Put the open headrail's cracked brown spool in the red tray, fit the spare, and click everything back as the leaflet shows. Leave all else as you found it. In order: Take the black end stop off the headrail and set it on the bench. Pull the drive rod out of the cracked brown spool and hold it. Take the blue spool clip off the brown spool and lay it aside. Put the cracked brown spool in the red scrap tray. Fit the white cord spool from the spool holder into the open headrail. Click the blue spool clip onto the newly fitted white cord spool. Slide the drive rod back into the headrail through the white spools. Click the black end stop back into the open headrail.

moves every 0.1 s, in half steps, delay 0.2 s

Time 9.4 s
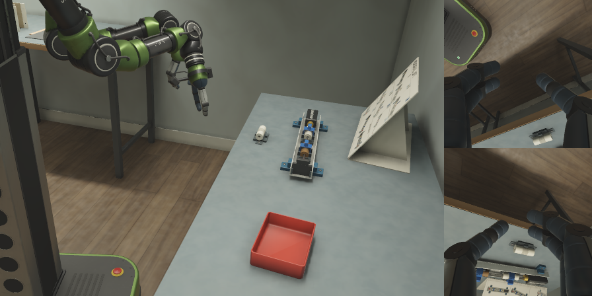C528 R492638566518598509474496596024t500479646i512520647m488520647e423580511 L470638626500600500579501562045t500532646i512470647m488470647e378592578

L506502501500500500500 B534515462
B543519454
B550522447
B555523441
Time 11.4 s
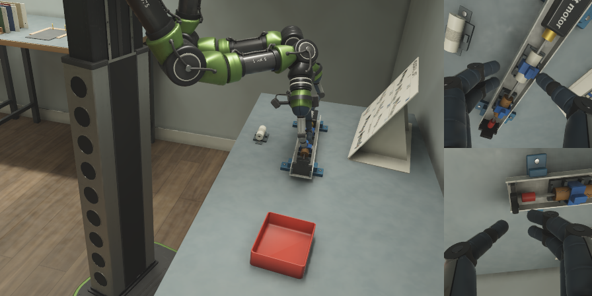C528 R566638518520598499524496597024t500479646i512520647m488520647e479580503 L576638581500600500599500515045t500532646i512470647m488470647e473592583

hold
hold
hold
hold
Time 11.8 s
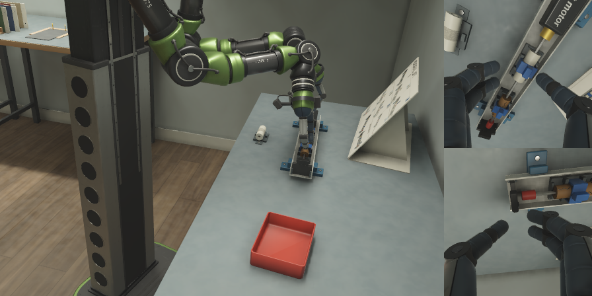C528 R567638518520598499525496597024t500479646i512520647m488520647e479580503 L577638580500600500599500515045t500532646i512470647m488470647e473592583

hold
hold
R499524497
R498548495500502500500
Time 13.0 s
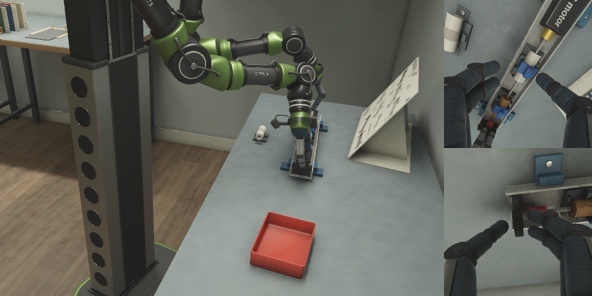C528 R567654517520598499525496597024t500479646i512520647m488520647e482579504 L577638580500600500599500515045t500532646i512470647m488470647e473592583

Rt500506500i500495500m500495500
R497498501t500506500i500495500m500495500
Rt500506500i500495500m500495500
Rt500506500i500495500m500495500
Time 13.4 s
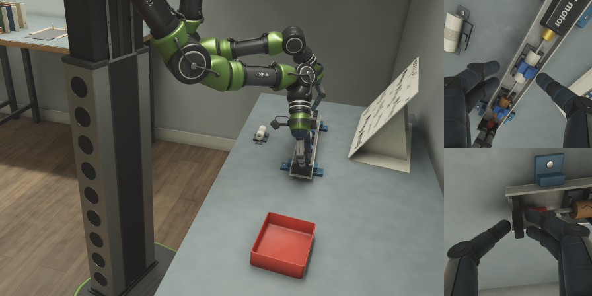C528 R567654517520598499525496597014t500484646i512516647m488516647e482579504 L576638580500600500599500515045t500532646i512470647m488470647e473592583

Rt500501500i500495500m500495500
Rt500502499i500499499m500499499
Rt500511495i500493497m500493497
Rt500520490i500487494m500487494
Rt500525487i500482492m500482492
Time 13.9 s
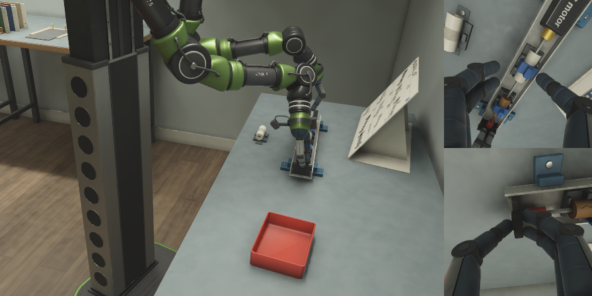C528 R567654517520598499525496597009t500487646i512512647m488512647e482579504 L577638580500600500599500515045t500532646i512470647m488470647e473592583

Rt500523488
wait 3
R498478499
R496458500
R492442498
R483444494
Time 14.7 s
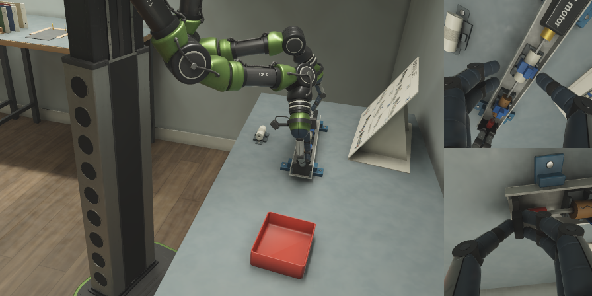C528 R567652517520598499525496597006t500489645i512512646m488512646e481579504 L577638580500600500599500515045t500532646i512470647m488470647e473592583

R465454485
R445464476503500499500
R416480463
R395492456505500498500
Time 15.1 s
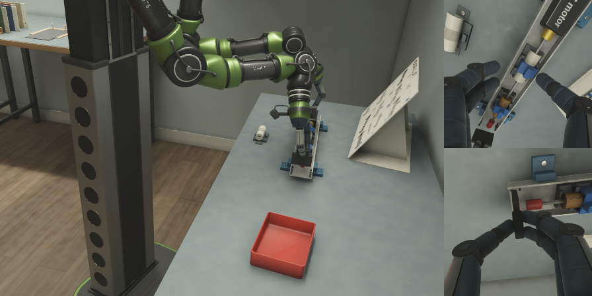C528 R564644516520598499525496597006t500489645i512512646m488512646e475583501 L577638581500600500599500515045t500532646i512470647m488470647e473592583

R392508456505500498500
R405522463
R429538472
R453548482502500501500
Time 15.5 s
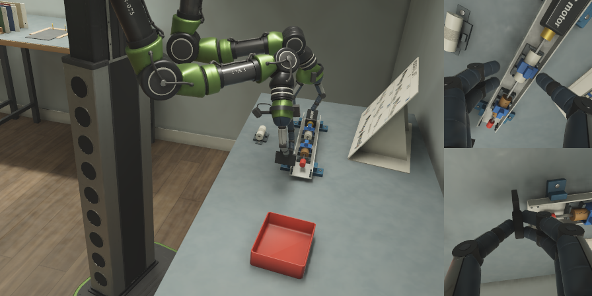C528 R548643510521598502525493597006t500489645i512512646m488512646e458590494 L576638580500600500599500515045t500532646i512470647m488470647e473592583

R476552490
R488550497
R494536499
hold
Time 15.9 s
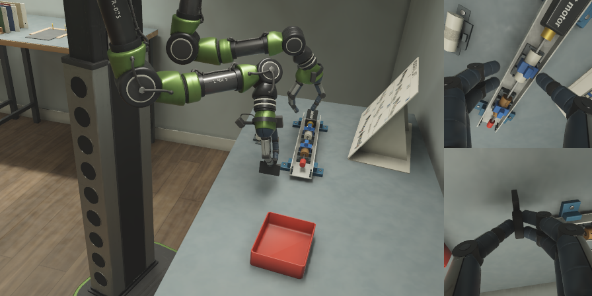C528 R541651507521598503525492596006t500489645i512512646m488512646e453591492 L576638580500600500599500515045t500532646i512470647m488470647e474592583

hold
hold
hold
R498500499
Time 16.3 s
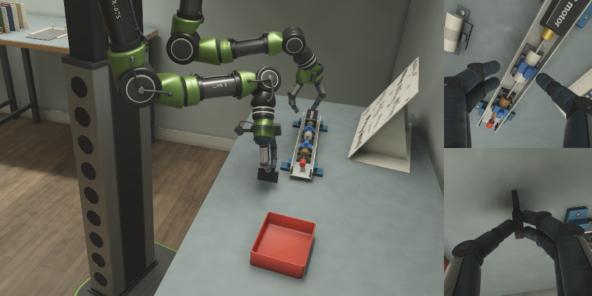C528 R541654506521598503525492596006t500489645i512512646m488512646e453591492 L577638580500600500599500515045t500532646i512470647m488470647e473592583

R498504499498500499500
R498512499496498498500
R497518501
R497520501
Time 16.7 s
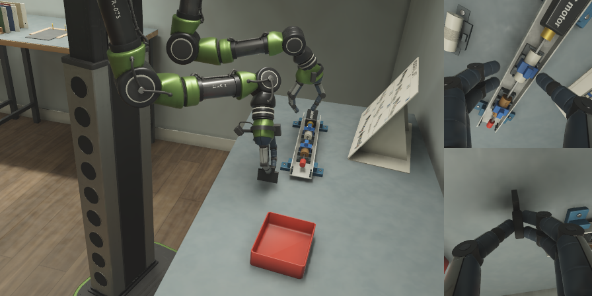C528 R541655506521598502525493597006t500489645i512512646m488512646e453591492 L577638580500600500599500515045t500532646i512470647m488470647e473592583

R497516501t500511495i500491496m500491496
Rt500499500i500499500m500499500
Rt500499500i500501500m500501500
Rt500498500i500503500m500503500
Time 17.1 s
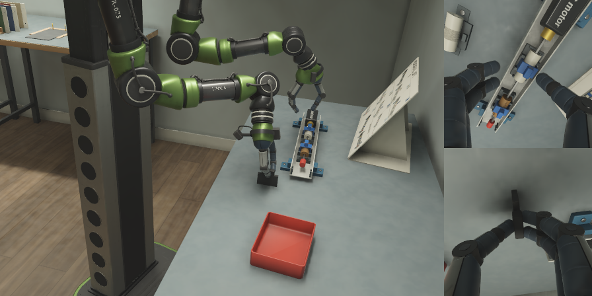C528 R541658506522598501524493597008t500488645i512512646m488513647e453591492 L576638580500600500599500515045t500532646i512470647m488470647e473592583

Rt500497500i500504500m500504500
Rt500494500i500506500m500506500
Rt500494500i500504500m500504500
Rt500496500
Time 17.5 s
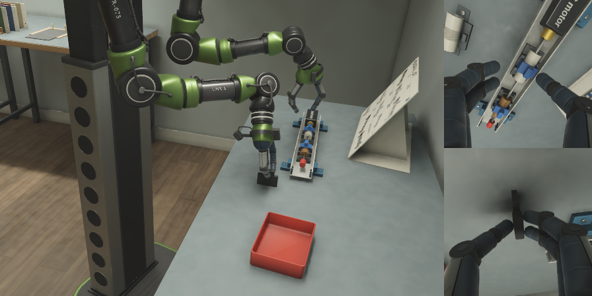C528 R541658507522598501524493597014t500485645i512516647m488516647e453591492 L576638580500600500599500515045t500532646i512470647m488470647e473592583

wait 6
R500500500
hold
hold
hold
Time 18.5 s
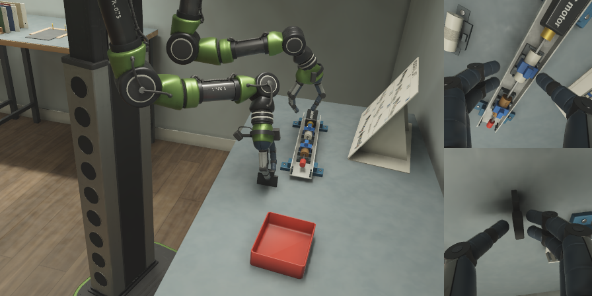C528 R541658507522598501524493597022t500480645i512519647m488519647e453591492 L576638580500600500599500515045t500532646i512470647m488470647e473592583

R498478499
R502456501t500496500i500505500m500504500
R512446508t500493500i500508500m500508500
R527448518m500507500
R553462533508500497500t500496500
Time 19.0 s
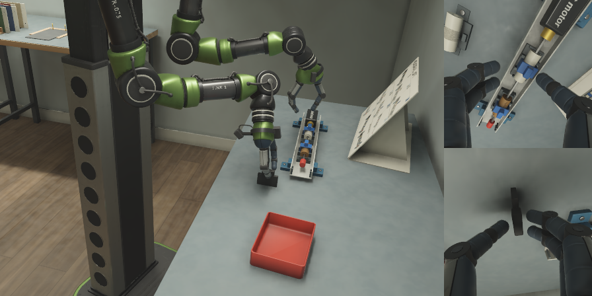C528 R541655507522598501524493597024t500479645i512520647m488520647e453591492 L577638580500600500599500515045t500532646i512470647m488470647e473592583

R578474545515502496500
R597488556522502495500
R604498560523502493500
R594508554521502494500
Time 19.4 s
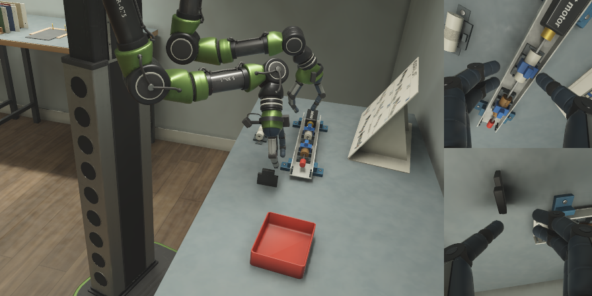C528 R551648512523597506525488596037t500473645i512526647m488526647e463588496 L576638580500600500599500515045t500532646i512470647m488470647e474592583

R574516545518500495500
R550528531
R529540518505500498500
R514548509
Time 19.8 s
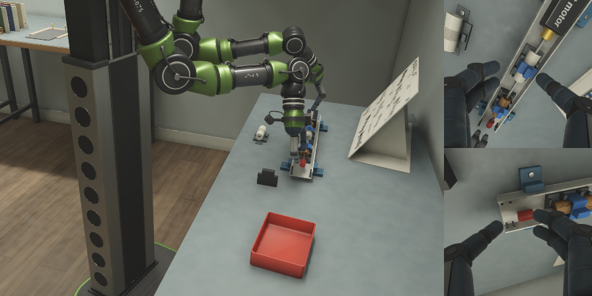C528 R566650522525595517525477594037t500473645i512527647m488527647e476583500 L577638581500600500599500515045t500532646i512470647m488470647e473592583

R503548504
R499534502
hold
hold
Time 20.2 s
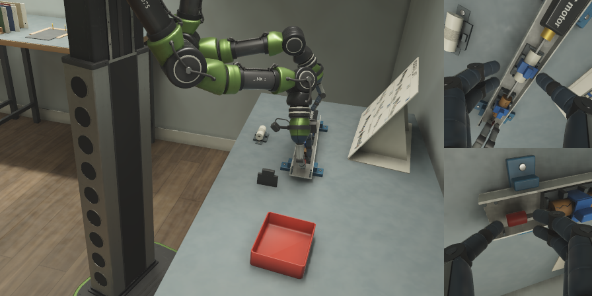C528 R569658523525595518525476594037t500473645i512527647m488527647e480580502 L576638580500600500599500515045t500532646i512470647m488470647e473592583

Rt500504500i500496500m500496500
Rt500505500i500495500m500495500
Rt500505500i500495500m500495500
Rt500505500i500495500m500495500
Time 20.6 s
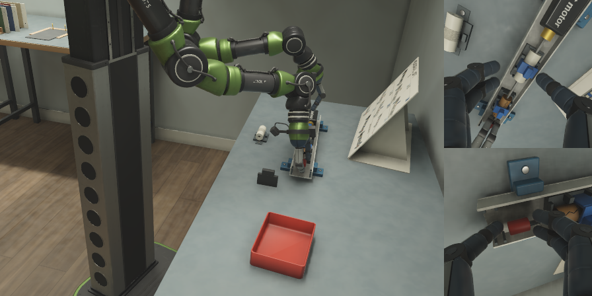C528 R569659524525595518525476594034t500474645i512525647m488525647e480580502 L576638580500600500599500515045t500532646i512470647m488470647e473592583

Rt500505500i500495500m500495500
Rt500502500i500495500m500495500
Rt500499500i500495500m500499500
Rt500504499i500497499m500497499
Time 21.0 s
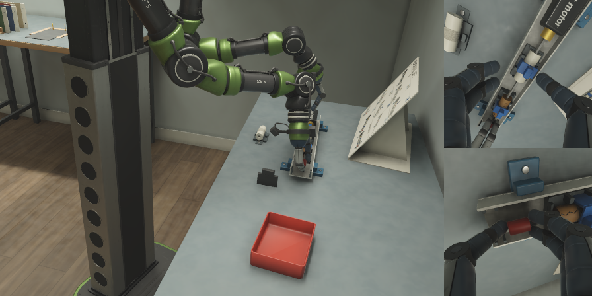C528 R569659523525595518525476594024t500479646i512520647m488520647e480580502 L577638580500600500599500515045t500532646i512470647m488470647e473592583

Rt500511496i500493497m500493497
Rt500518493i500489495m500488495
Rt500518492i500487495m500487495
Rt500512496i500491497m500491497
hold
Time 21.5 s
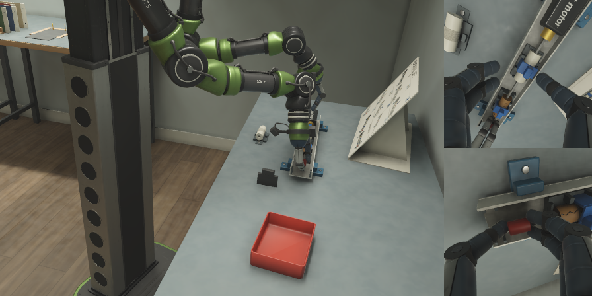C528 R569659523525595518525476594021t500481645i512518646m488518646e480580502 L577638581500600500599500515045t500532646i512470647m488470647e473592583

hold
R490498475
R482498449
R475498419
R471498404
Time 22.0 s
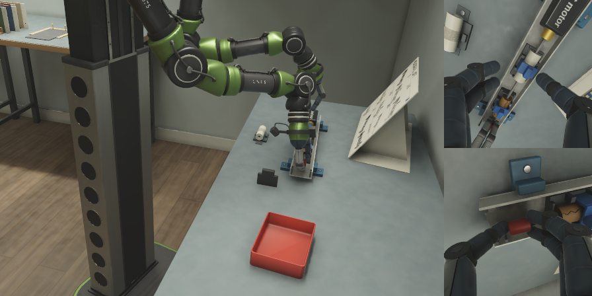C528 R568659521525595518525476594021t500481645i512518646m488518646e478582500 L577638581500600500599500515045t500532646i512470647m488470647e473592583

R470498397
R468500396
R468500396
R468498396 L497500496500502500500
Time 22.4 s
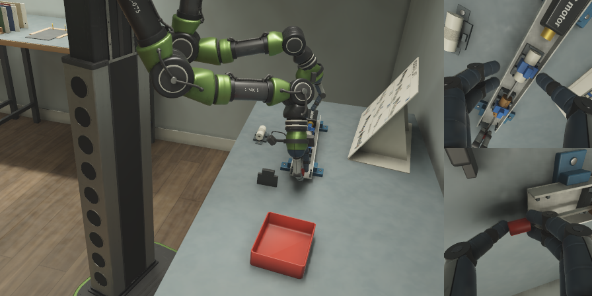C528 R564659504525595518525475594021t500481645i512518646m488518646e471586493 L576638580500600500599500515045t500532646i512470647m488470647e473592583

R468498396 L494504471500510500500
R468498396 L494508439500520500500
R469498394 L491514404500530500500
R468500396 L489518381500538500500
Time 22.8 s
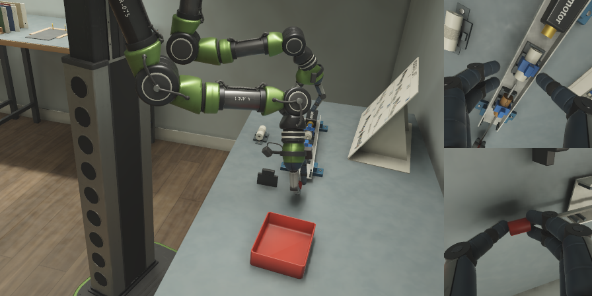C528 R559659487525595518525475594021t500481645i512518646m488518646e464589488 L576639577499600500599501511045t500532646i512470647m488470647e473592584

R473500409 L489522368500542500500
R479500430 L489522368498542499500
R485498457 L490520384498538499500
L491516409498530499500
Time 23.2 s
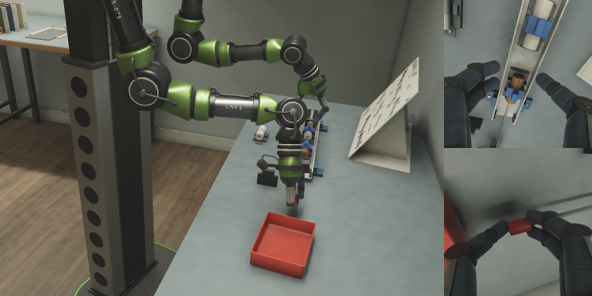C528 R555659472525595518525475594021t500481645i512518646m488518646e460590484 L575642556500600501599501488045t500532646i512470647m488470647e477592587

L494508444498520499500
hold
hold
hold
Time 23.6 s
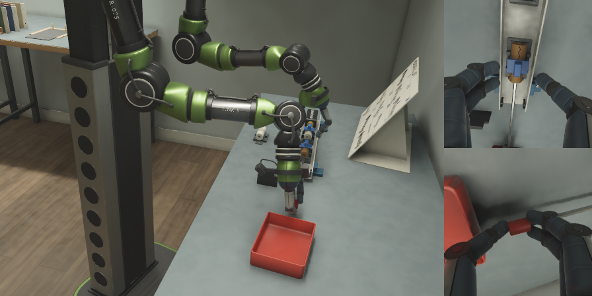C528 R554659469525595518525475594021t500481645i512518646m488518646e459590484 L574644545500600501597500475045t500532646i512470647m488470647e480592587

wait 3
L500500500
L502500501
hold
hold
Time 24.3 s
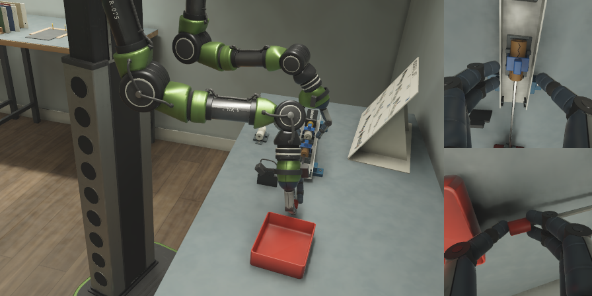C528 R554659469525595518525476594021t500481645i512518646m488518646e459590484 L574644544500600500597500474045t500532646i512470647m488470647e480592587

hold
R496496494
R495494487 L497502501
R494488481497500501500 L497516501
R492482480495500502500 L495530502
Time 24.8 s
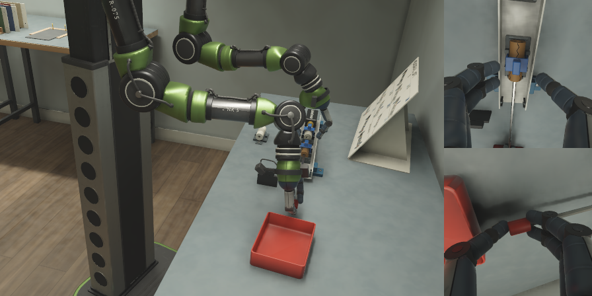C528 R554659469525595518525476594021t500481645i512518646m488518646e459590483 L575644545500600500597500474045t500532646i512470647m488470647e480592587

R491476478490500502500 L495540502
R490474471490500502500i500490497m500490497 L495540502
R487478458t500514495i500489496m500489496 L496540500
R483486447495500502500t500515495i500487496m500487496 L496536500
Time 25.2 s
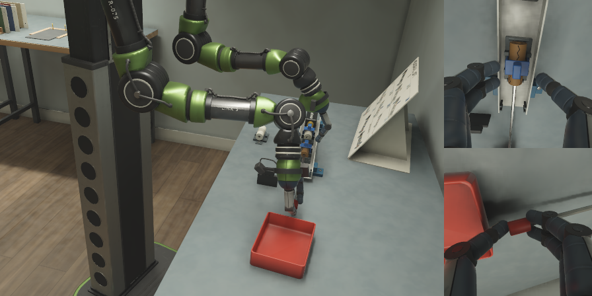C528 R553657465525596515525479595021t500481645i512518646m488518646e458590483 L575649545500600500597500474045t500532646i512470647m488470647e480592587

R486492455t500516494i500487495m500487495 L498526499
hold
hold
Lt500496500i500504500m500504500
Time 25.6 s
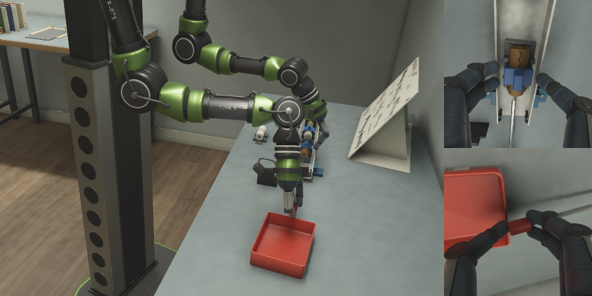C528 R551654458524596512525482595020t500481645i512518646m488518646e458590482 L574655545500600500597500474045t500532646i512470647m488470647e480592587

Lt500495500i500505500m500505500
Lt500495500i500505500m500505500
L497498501500498500500t500495500i500505500m500505500
Lt500495500i500505500m500505500
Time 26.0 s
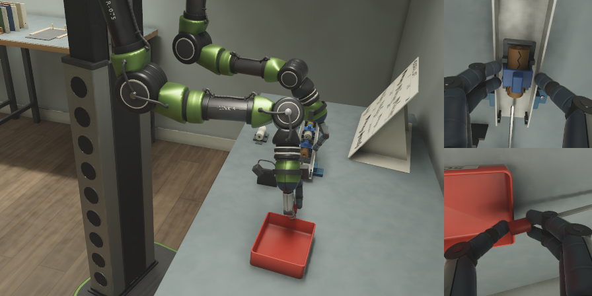C528 R551654457524596512525482595020t500481645i512518646m488518646e457590482 L574655545500600500597500474038t500528646i512473647m488473647e480592587

Lt500495500i500501500m500501500
Lt500492497i500506498m500506498
Lt500483494i500513496m500513496
Lt500477490i500519493m500519493
hold
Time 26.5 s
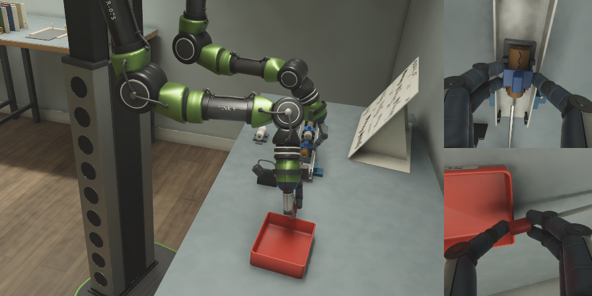C528 R551654457524596512525482595020t500481645i512518646m488518646e458590482 L574655545500600500597500475032t500524645i512475647m488475647e480592587

Lt500478491i500519494m500519494
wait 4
L497496501
hold
hold
R493490479 L497476501
R484480455 L496456500
R476476430 L490442502
R468478415 L483444503
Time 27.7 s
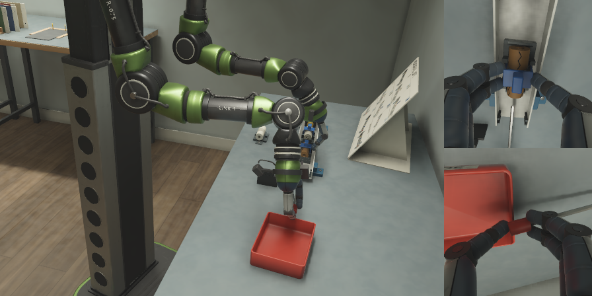C528 R551654456523597512525482595020t500481645i512518646m488518646e457590482 L574654545500600500597500475030t500523645i512476646m488476646e480592587

R460486409 L464454509
R449492408 L441468516
R436496418 L413484524
R421498428 L394500531
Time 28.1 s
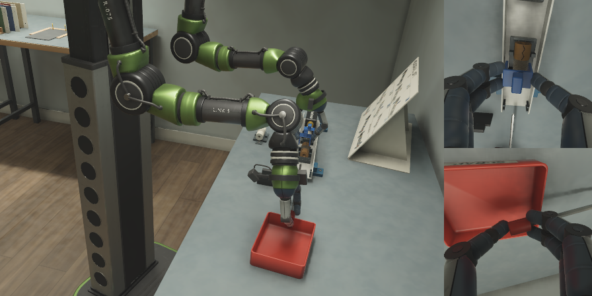C528 R546651442524596512525482595020t500481645i512518646m488518646e455591479 L571645545500600500597500475030t500523645i512476646m488476646e475592589

R410498438 L399518529
R404498447 L420532523
R401498452 L448546515
R402500455 L470554507
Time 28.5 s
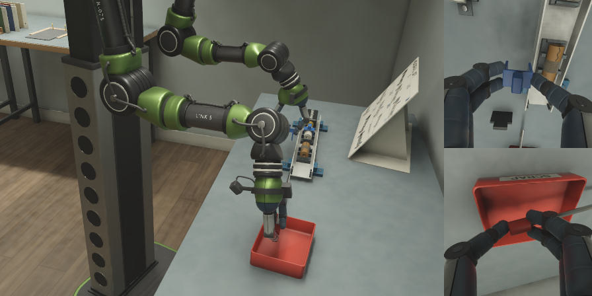C528 R536651431524596512525482595020t500481645i512518646m488518646e449592479 L557645549500600500597500475030t500523645i512476646m488476646e465589596

R401500456 L487558505
R400500458 L492554503
R399498460 L496536503
R399498460 L497518501
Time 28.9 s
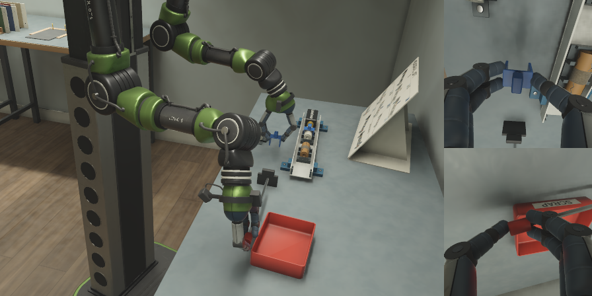C528 R520651423524596512525482595020t500481645i512518646m488518646e440593483 L550653551500600500597500475030t500523645i512476646m488476646e461587600

R412498466
R429498472
R457498483
hold
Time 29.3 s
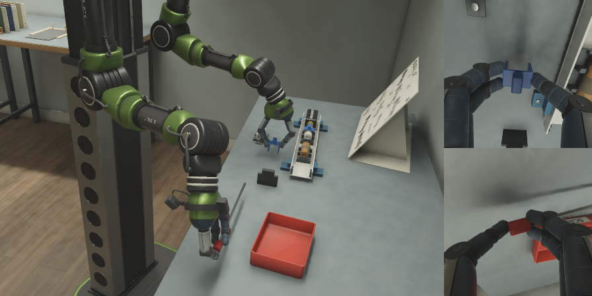C528 R504651416524596512525482595020t500481645i512518646m488518646e434593487 L550658551500600500597500475030t500523645i512476646m488476646e461587600

hold
hold
hold
hold
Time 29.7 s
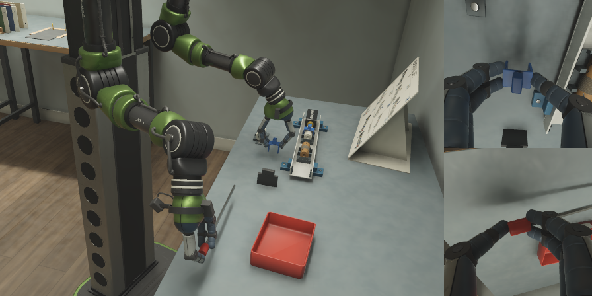C528 R498651413524596512525482595020t500481645i512518646m488518646e433593489 L550658551500600500597500475030t500523645i512476646m488476646e461587600

L499500502
R499498502
L499502502
hold
L499500502
hold
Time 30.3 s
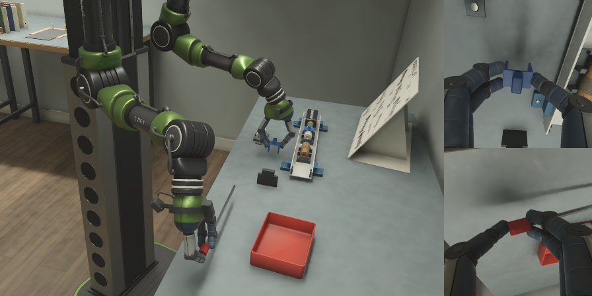C528 R499651414524596512525482595020t500481645i512518646m488518646e433593489 L550658551500600500597500475030t500523645i512476646m488476646e461587600

hold
L499508502
L499518502501500503500
L499524502
L498522499t500484494i500515495m500515495
Lt500494499i500505499m500505499
